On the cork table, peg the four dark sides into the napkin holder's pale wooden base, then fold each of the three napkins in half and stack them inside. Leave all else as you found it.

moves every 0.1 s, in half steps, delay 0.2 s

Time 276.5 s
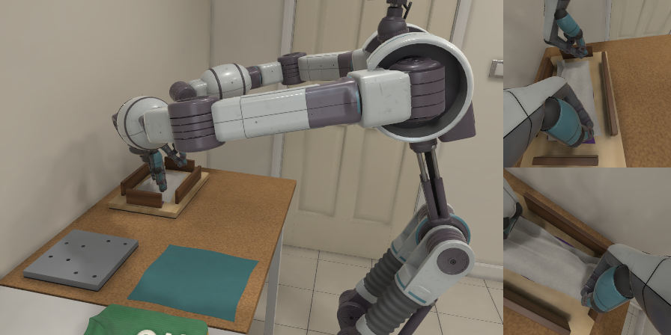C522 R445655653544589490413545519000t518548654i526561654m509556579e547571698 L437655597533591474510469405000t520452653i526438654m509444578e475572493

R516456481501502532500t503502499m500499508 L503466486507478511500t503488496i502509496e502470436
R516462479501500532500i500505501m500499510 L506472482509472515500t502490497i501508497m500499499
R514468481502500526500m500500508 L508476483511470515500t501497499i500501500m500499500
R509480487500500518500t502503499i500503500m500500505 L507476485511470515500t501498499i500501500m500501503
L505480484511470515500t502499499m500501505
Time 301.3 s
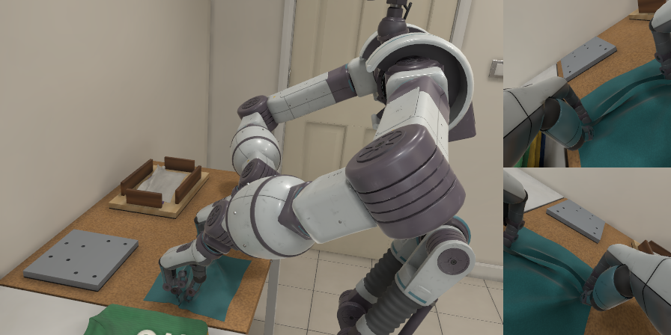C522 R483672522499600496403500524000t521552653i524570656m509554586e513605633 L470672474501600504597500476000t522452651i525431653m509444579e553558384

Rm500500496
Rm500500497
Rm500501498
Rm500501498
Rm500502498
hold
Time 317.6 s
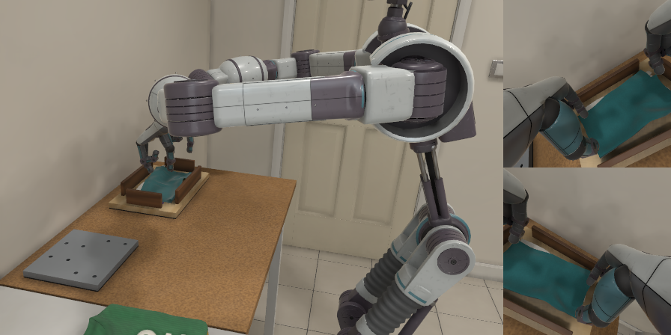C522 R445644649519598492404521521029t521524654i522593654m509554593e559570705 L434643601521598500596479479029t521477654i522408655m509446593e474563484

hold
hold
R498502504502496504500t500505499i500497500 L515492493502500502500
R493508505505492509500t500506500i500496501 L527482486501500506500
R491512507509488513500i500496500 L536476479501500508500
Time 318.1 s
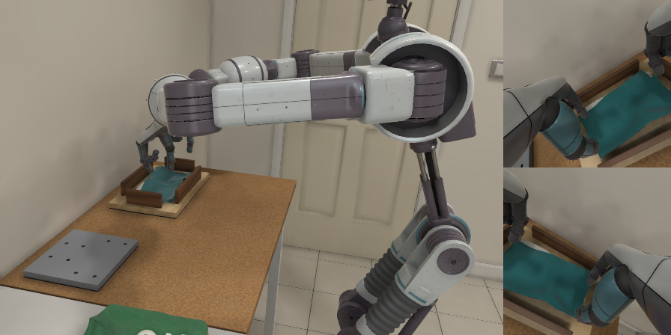C522 R445644649519598492404521521029t521524654i522592654m509554593e559570705 L434642601521598500596479479029t521476654i522408655m509446593e474563483

R491514509513484515500t500504500i501495500 L540474478501500508500e503480468
R491516511513482517500t500504500i501493500 L544474478501500506500
R489518509513484517500t500504500i501495500 L542472480501500506500
R491518509509488515500t500504500i501495500 L542474480501500506500
R493516507507492511500t500504500i501494500 L540474478501500508500
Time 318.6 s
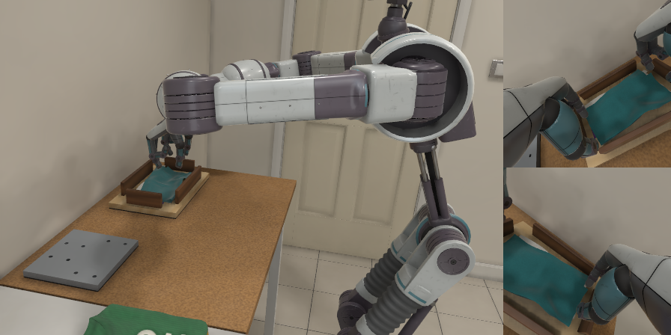C522 R442647652507600503401507509017t522531653i523585655m509554593e562572706 L444636596514599502597487479029t521476654i522408655m509446593e475559474

R493514505t500504500i500495500 L542474480501500508500e504482474
R494516503t500504500i500495500 L542474478499500506500e504480476
R491518505t499505500i500495500 L542472480499500506500e504484478
R493520505t500505500i501495500 L540476478501500506500e504488478
R494520503t500505500i501495500 L538476481501500506500
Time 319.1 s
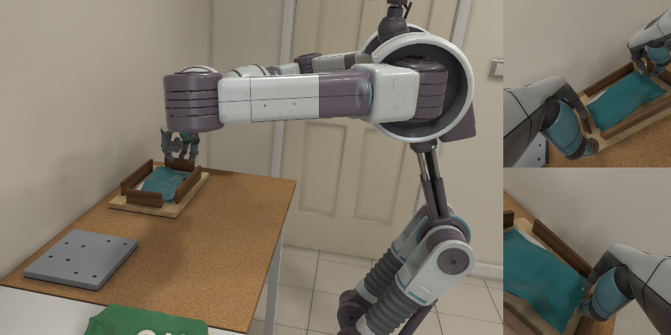C522 R439652654501600507400501505008t522537653i523577655m509554593e562574706 L455629590506600503598495479029t521476654i522408655m509446593e477555467

R496518504t500505500i501495500 L534480483499500506500
R494516503t500505500i500495500 L519486492
R496518504t500505500i501495500
R496520502t500505500i501495500
R496518502t500505500i501496500
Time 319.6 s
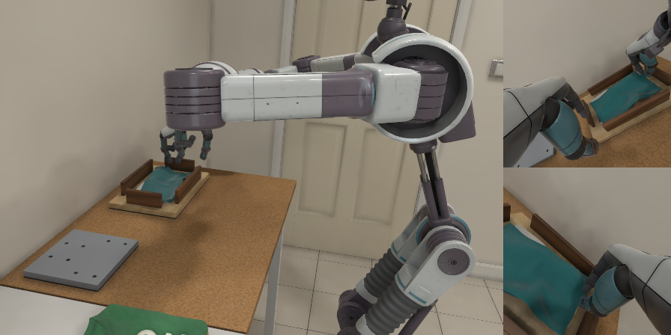C522 R438657655501600507400501505000t522545653i524570655m509554593e561577705 L463624586501600504598500479029t521477654i522408655m509446593e477553464

R498518500t500503499i500496499e496500498 L500500500
R500516500t501513495i502486495m500500498
R500516500t502518493i503481493m500499496
R500518500t501510497i502490497
R500518500t500503499i500497499m500500496
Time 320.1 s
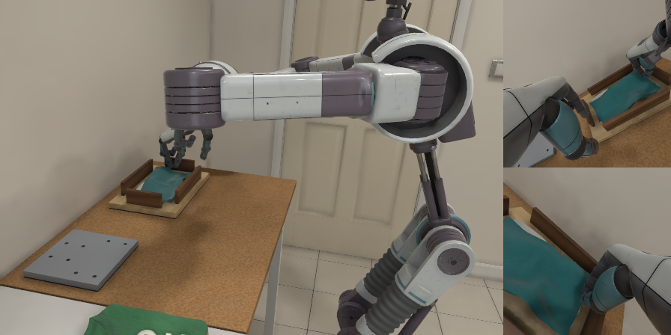C522 R437661655501600507400501505000t522550653i525565655m509554592e561578704 L462624587501600504598500479029t521476654i522408655m509446593e477553464

R500516500t500502499i500498499m500500496
Rt500503499m500500496
R500502500t502515495i503485495m500501497
Rt503527489i505473488m500501498
Rt504533485i505466483m500501497
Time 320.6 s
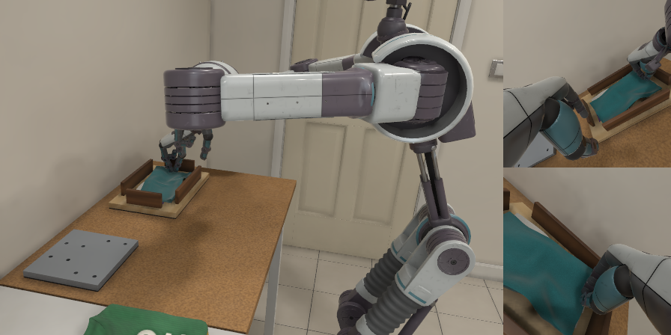C522 R437665655501600507400501505000t521549653i526565655m509554585e560580704 L462624587501600504598500479029t521476654i522408655m509446593e477553464

Ri505467483m500500497
Rm500500497
Rm500501497 L498502500
hold
hold
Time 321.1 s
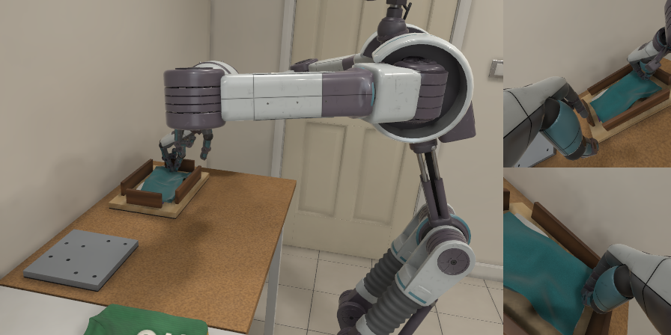C522 R437665655501600507400501505000t519551652i526563655m509555581e560580704 L462624587501600504598500479029t521477654i522408655m509446593e477553464

hold
R498502500
R498504500m500500499
R496504500
R492502499
R490500499
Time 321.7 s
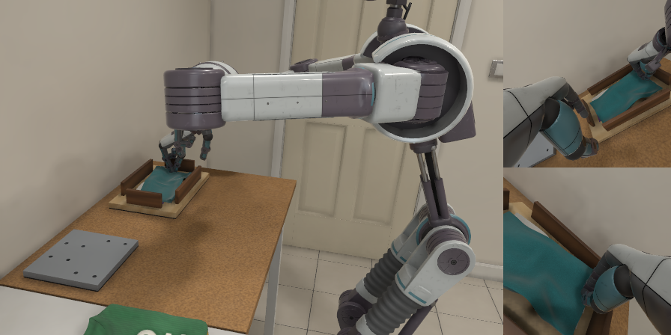C522 R437665655501600507400501505000t519551652i526563655m509556578e560580703 L462624587501600504598500479029t521476654i522408655m509446593e477553464

R490498497
R490498497
R490500497
R490500499
R490500501
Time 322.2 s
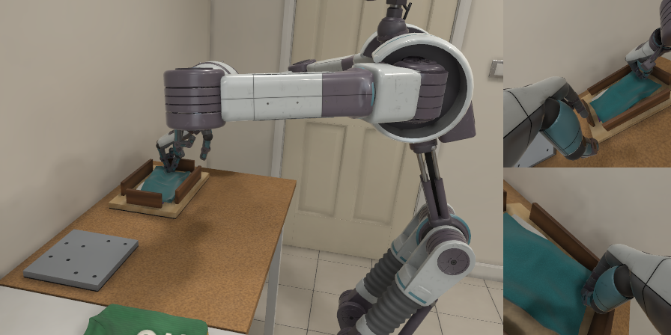C522 R434665655501600507400501505000t519551652i526563655m509556578e558580702 L462624587501600504598500479029t521476654i522408655m509446593e477553464

R490500501
R490500499
R490500497
R490500497
hold
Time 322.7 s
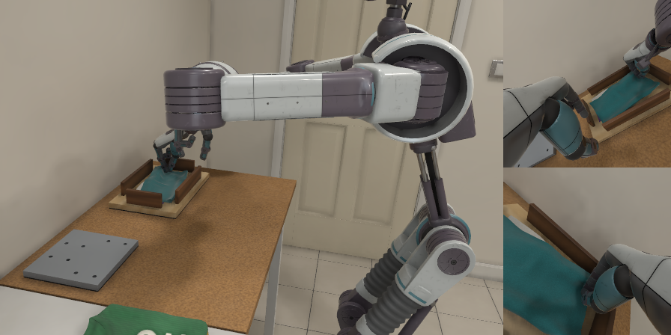C522 R432665655501600507400501505000t519551652i526563655m509556578e556581701 L462624587501600504598500479029t521476654i522408655m509446593e477553464

R496500500
hold
R500500500
hold
R500498500
R500488500
R500474500
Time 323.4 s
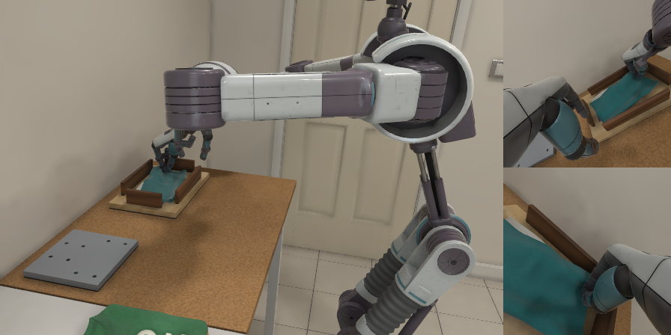C522 R431665654501600507400501505000t519551652i526563655m509556578e555581700 L462624587501600504598500479029t521477654i522408655m509446593e477553464

R502466500e503482506
R504462500e505476509 L500500500
R508450501
R512438501
R524438500498502500500i506468484
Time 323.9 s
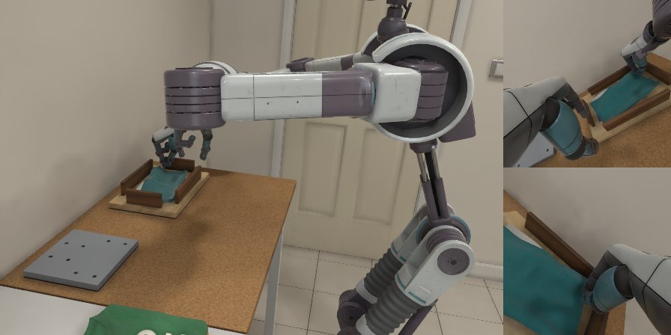C522 R431657654501600507400500505000t519551652i526563655m509556578e557576702 L462624587501600504598500479029t521477654i522408655m509446593e478553464

R539444495494508499500i506469484
R559454491490516501500t505523490i505477489m500501498e544480526
R571464488486520501500t503513495i503487495m500501497e556482529
R569476490486518499500t503511495i503490496m500501497
R555484491490516499500t502503498i502497499m500501497
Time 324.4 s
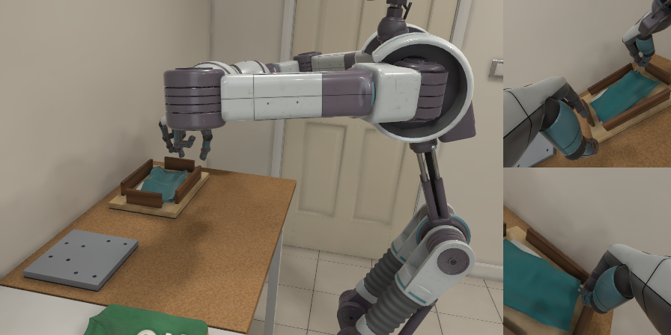C522 R441643653500600502401500513000t519551652i525563655m509556577e567571709 L462624587501600504598500479029t521476654i522408655m509446593e478553464

R531494495494510499500t501499499i500501500m500500501
Rm500498505
R498500500m500498507
Rm500498507
R502498500t501506498i501494498m500499505
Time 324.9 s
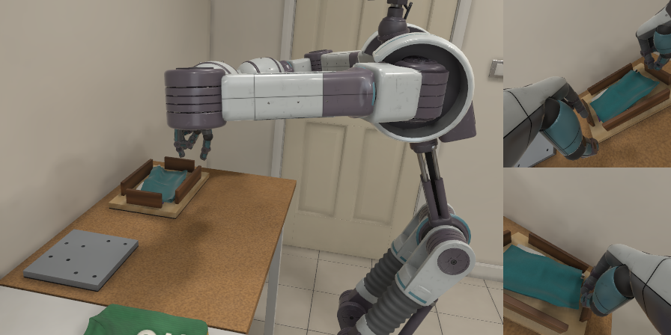C522 R451640651499600496402500522000t520549652i527566655m509556578e573571711 L462624587501600504598500479029t521476654i522408655m509446593e478553464

R516492499t501498500i500502500m500500505
R532482499t500483501i498518502m500500507
R545476496t500472501i497529501m500500508
R549474496i496526500m500500506
R549474496i496514498
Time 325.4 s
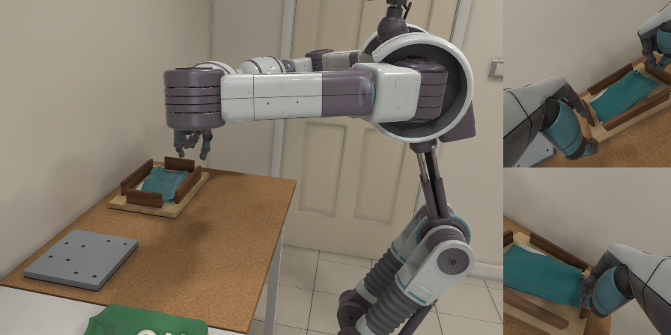C522 R455637651499600496402500522004t521541652i526575656m509554588e577569713 L462624587501600504598500479029t521477654i522408655m509446593e478553464

R549472496t501496500i498504499e537478513
R549472496
R548472498t501501501i500499500
R551474497
R549472496
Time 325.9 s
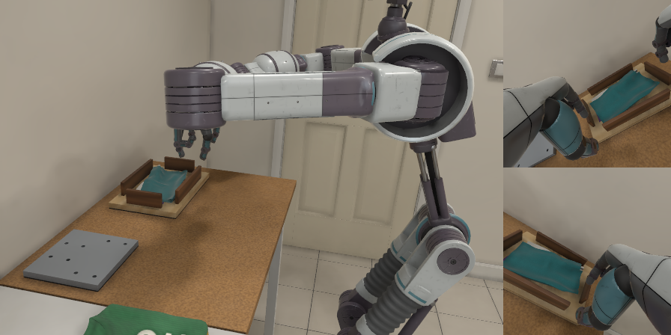C522 R468630650499600496402500522032t521522652i523594655m509554592e587564716 L462624587501600504598500479029t521476654i522408655m509446593e478553464

R545474496i499499500
R536480497t500501500
R522488498
hold
hold
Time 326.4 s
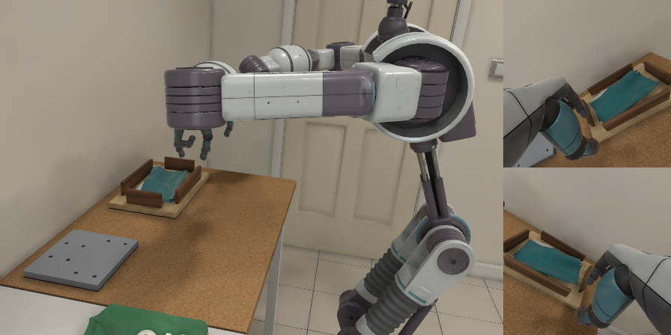C522 R479624649499600496402500522030t521523653i522593655m509554592e596562718 L462624587501600504598500479029t521476654i522408655m509446593e478553464

hold
hold
hold
hold
hold
